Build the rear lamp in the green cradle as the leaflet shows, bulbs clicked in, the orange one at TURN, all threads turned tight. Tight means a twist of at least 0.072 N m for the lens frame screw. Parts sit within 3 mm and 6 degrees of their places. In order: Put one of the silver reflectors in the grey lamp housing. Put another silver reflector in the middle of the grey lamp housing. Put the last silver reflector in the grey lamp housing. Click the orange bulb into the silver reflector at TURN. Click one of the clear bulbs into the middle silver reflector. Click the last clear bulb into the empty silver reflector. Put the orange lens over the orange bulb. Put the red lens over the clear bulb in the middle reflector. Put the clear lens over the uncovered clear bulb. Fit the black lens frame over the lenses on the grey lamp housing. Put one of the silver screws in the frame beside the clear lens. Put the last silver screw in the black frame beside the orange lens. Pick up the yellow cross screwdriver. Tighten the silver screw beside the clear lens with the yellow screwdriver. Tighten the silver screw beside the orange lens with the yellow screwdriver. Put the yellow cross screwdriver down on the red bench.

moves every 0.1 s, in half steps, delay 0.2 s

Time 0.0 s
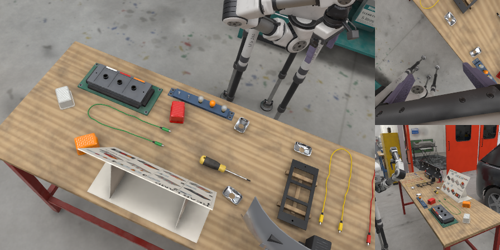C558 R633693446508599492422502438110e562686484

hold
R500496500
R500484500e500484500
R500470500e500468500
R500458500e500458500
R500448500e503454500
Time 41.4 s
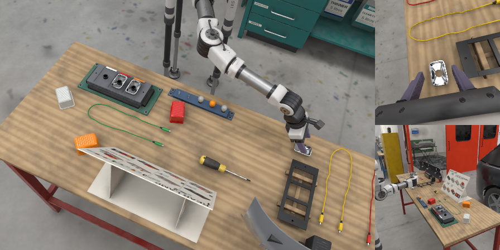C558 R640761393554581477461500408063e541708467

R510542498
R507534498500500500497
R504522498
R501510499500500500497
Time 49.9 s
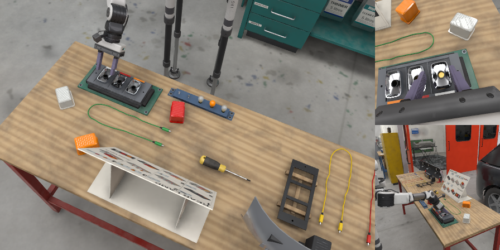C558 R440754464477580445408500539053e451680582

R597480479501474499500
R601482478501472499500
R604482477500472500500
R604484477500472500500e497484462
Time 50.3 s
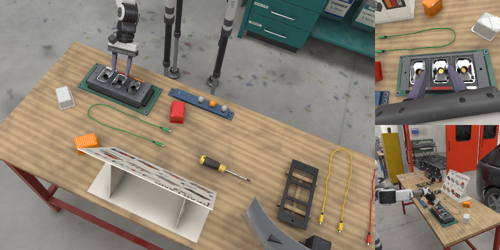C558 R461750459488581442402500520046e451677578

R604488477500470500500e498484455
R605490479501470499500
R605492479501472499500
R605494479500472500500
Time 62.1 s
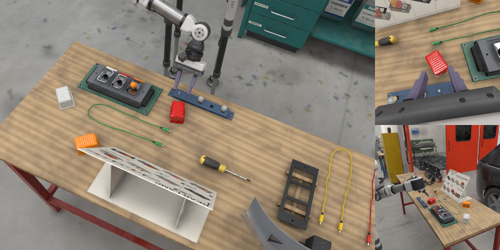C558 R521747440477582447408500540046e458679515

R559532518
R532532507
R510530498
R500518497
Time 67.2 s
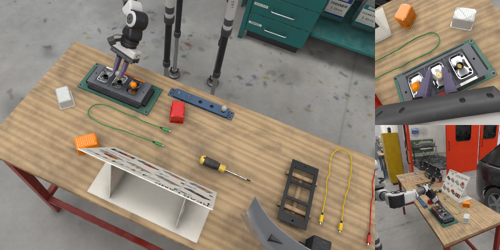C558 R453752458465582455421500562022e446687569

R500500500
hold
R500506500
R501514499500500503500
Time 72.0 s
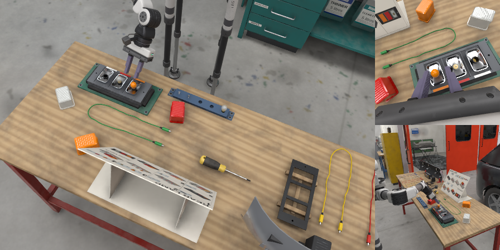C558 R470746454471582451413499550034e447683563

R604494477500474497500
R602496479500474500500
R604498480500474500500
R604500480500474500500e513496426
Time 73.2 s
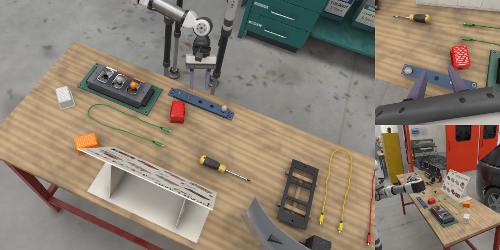C558 R538746441503582443400500494046e457682516

R583528483499478499500
R562534485500484500500
R536532490
R512528492
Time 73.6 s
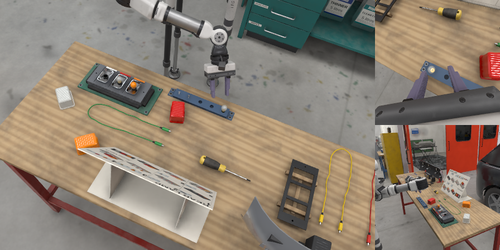C558 R560752436515582445403500474046e468687497

R501516496
hold
R500500500
hold
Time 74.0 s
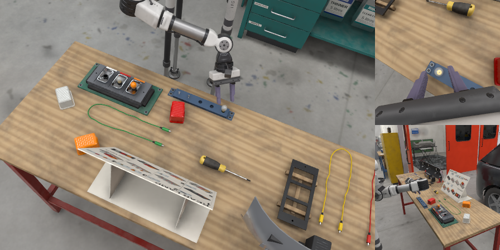C558 R563757435516582445404500472046e470690495

R500502500500498500500
R501514496
R501528493500500497486
R502538491
R502538491500500500500
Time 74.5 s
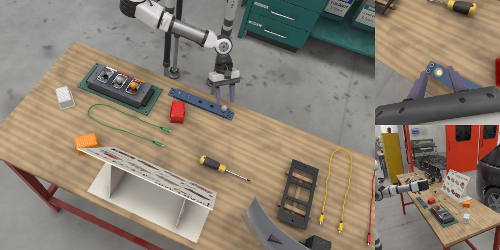C558 R563760434516582445404500472046e469693495

R504530493
R504520496
R501510499
hold
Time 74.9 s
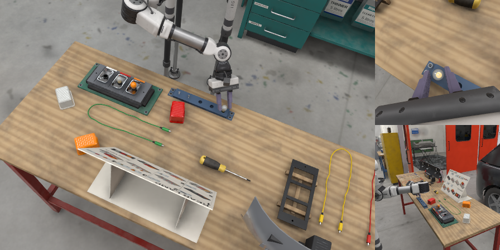C558 R564766433517582445404500472032e470697494

hold
R499500501500500500468
hold
R500500500
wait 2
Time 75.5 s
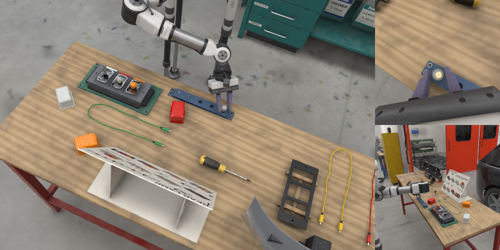C558 R564767433516582445404500472032e470698493

hold
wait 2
R500486500
R500470500e496474504
R500462500e499468504
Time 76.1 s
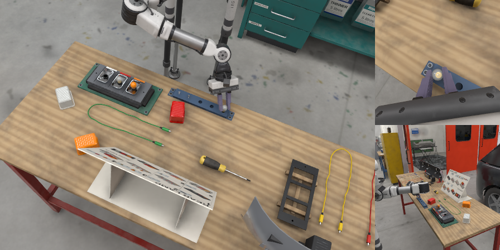C558 R564767433517582445404500472022e471698493

R497462500
R485472502500504500500
R468482506500510500500
R440484513500518500500
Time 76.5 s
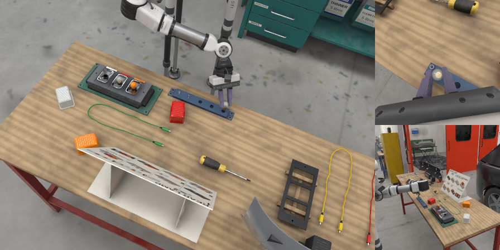C558 R563759433516582445404500472022e470692494

R415478520500524500500
R399474522500530500500e454474569
R395476524500532500500e453476576
R394478526500532500500e459478579
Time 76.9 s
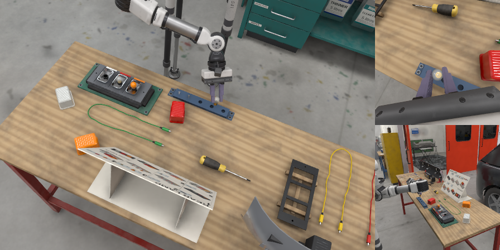C558 R551755435510582443401500484022e463689503

R394480526500532500500
R394480526501532501500
R392482527501532501500
R391484526500532500500
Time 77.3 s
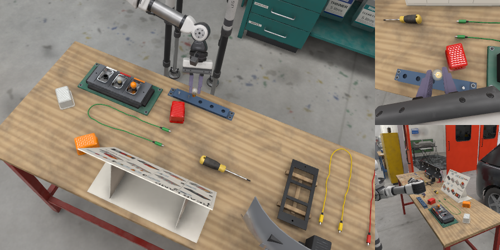C558 R525750442495582443401501511022e452684525

R391488526500532500500e482486583
R392490527500532500500
R392490527500532500500
R391488529501532501500
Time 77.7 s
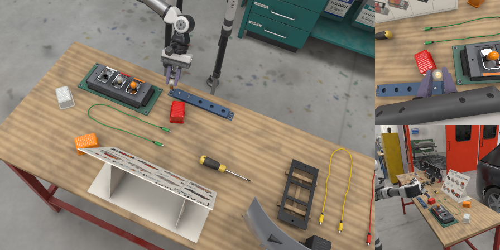C558 R501746447481582446406501534022e448682543

R391488529501532501500
R392490527500532500500e502492558
R392490527499532501500e504490552
R393490530500532500500
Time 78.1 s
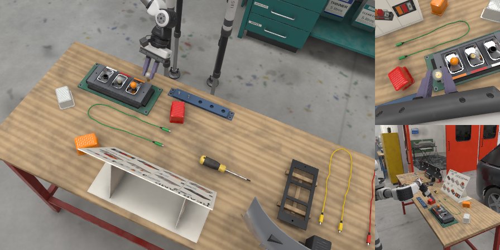C558 R478744454469582452417501555022e447680558

R393490530500532500500
R394496528500532500500
R401508527501532501500
R418528523501528501500
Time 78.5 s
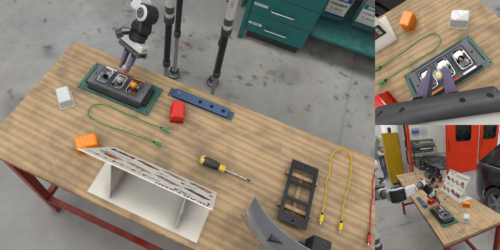C558 R454742460459582461432501574022e448680568

R439546517499520501500
R467548510499512501500
R490538502
R500520500
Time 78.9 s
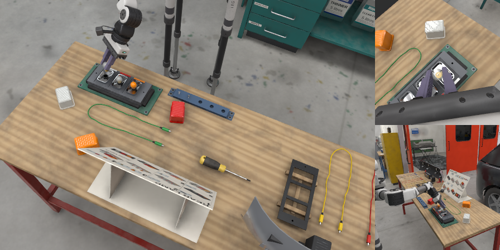C558 R439747464452582469446501584022e447683570

hold
hold
hold
R501506499
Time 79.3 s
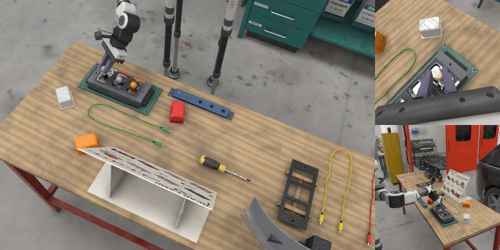C558 R437752465451582470448501585022e447686569

R501514499
R500518497
R500516497
R500512500
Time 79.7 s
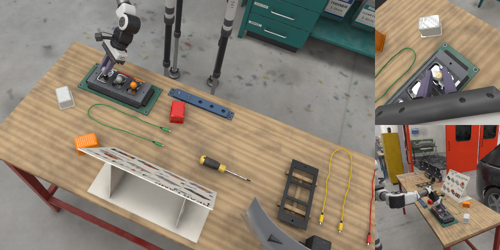C558 R438755465451582470448501585022e446687569

R501508501
hold
hold
hold
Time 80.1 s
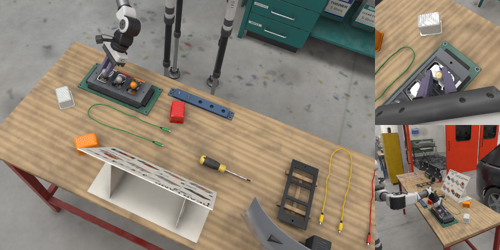C558 R438757464451582470448501585022e446689568

R499504499
R499510499e500498497
R499516499
R497520497
R497522497
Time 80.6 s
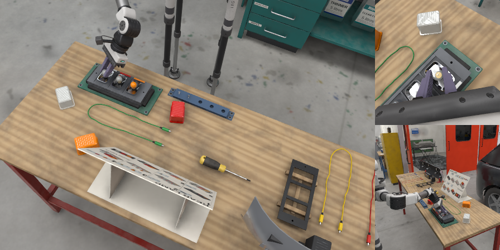C558 R437758464451582470448501585022e446689568

R496526496
R497526497
R497520497
R499510499
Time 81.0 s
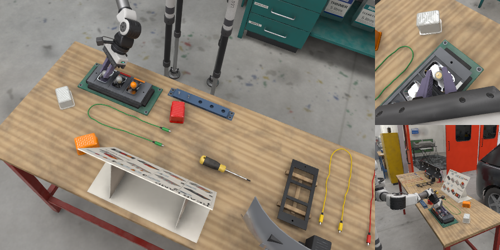C558 R437759464450581469448501585022e446690568

R501500501
R501494501
R500490500
R500490500
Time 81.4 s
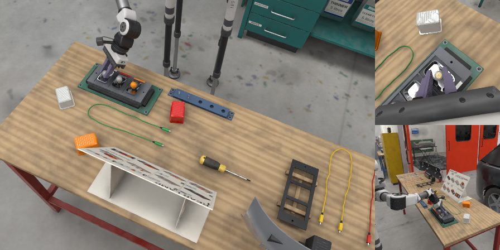C558 R437759464451582469448501585022e446690568

hold
hold
R503500500
R501506501500500497512
hold
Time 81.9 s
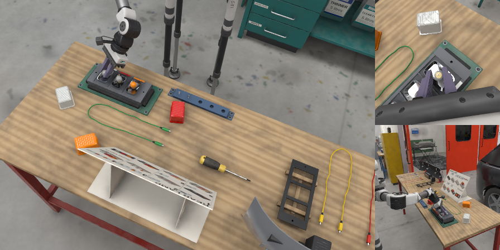C558 R437759464451582470448500585022e446689568

hold
hold
hold
hold
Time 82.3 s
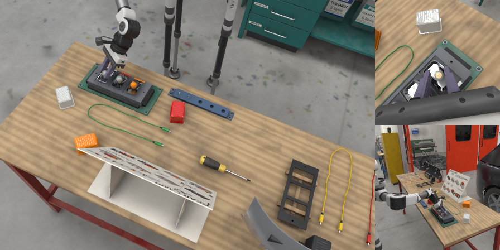C558 R438759464452582470448501585034e446690568

R500482500
R500464500
R500452500
R500452497
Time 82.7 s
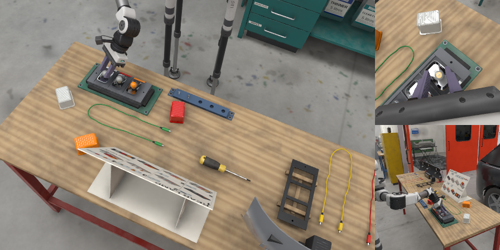C558 R438755464452582470448501585034e446687568

R499466486
R497484470499502501500
R497490444499504504500
R496488421499506504536
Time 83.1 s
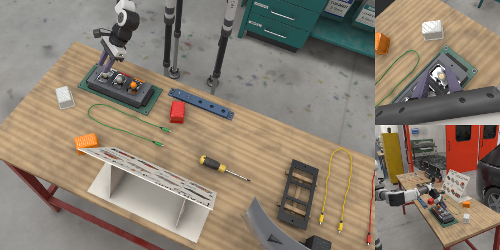C558 R438748462452582470448501585034e447684568

R495486407499508504500
R495488401499508504500e507498396
R494490398497508503500
R494492398496508504500
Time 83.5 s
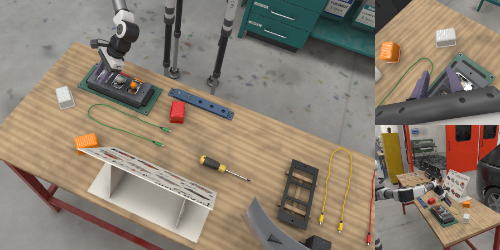C558 R436745442448580472453500588052e447684546

R494498398497506506500
R493502397499506504500
R493506397499508504500
R494510398497508506500
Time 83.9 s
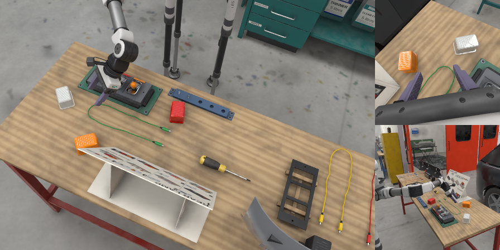C558 R435744423444579474457500590070e450686529

R494512398497506506500
R493518403496506504500
R493526418496506504500
R491532438
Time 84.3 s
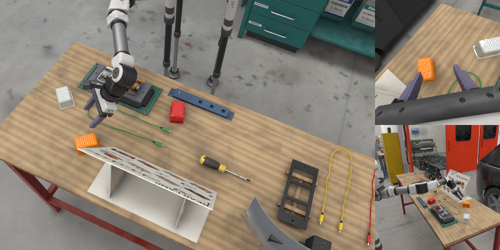C558 R434747401441577476463500593070e460691507

R490532464499502501500
R489530485
R493518496
hold
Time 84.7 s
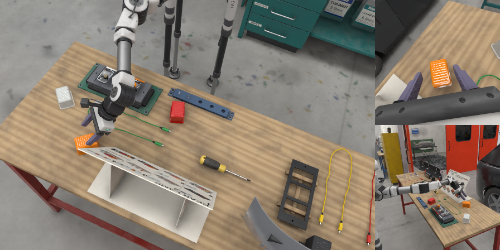C558 R432753389439576477465500594070e471698493

hold
R497510500
R496522499499500501497
R493532499
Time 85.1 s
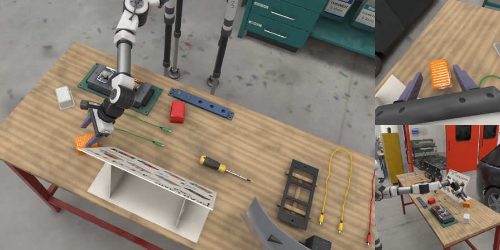C558 R432756389439576477465500594070e471700492

R491536498501502501500
R491536498
R493530496500500500497
R493520499
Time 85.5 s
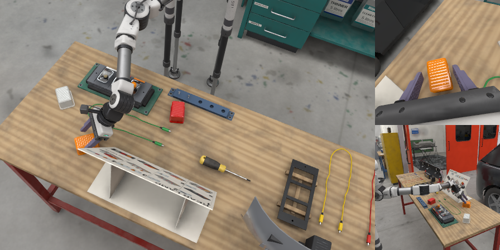C558 R430763389438575478466500594067e473704491

R497512500500500500497
R499506499
hold
R500500500
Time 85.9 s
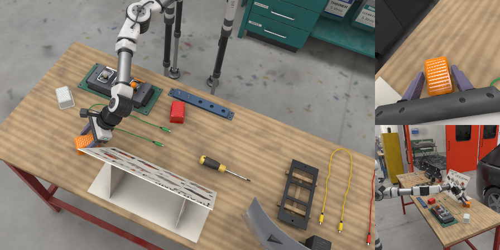C558 R429766389438575478466500594061e473706490

R500498500500500500497
hold
R500500500500500500497
hold
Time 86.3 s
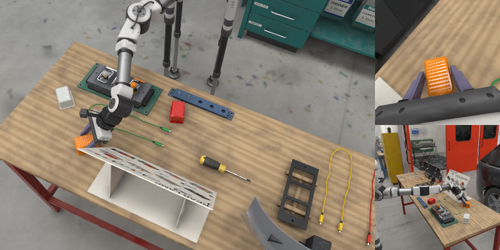C558 R429766388438575478466500594058e474706490

R500500500500500500497
hold
R500500500500500500497
hold
